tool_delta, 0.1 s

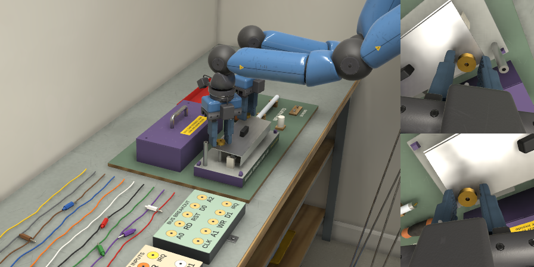R 152 763 1655, 0 100 0, -64 0 -77, 33. L 71 762 1483, 1 100 0, -92 1 -38, 33. Base. Camera 873, 1 45 89, 100 -2 0

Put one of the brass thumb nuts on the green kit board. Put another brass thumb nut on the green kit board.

R500499500500500514500 L501500500500500514500 B500500500
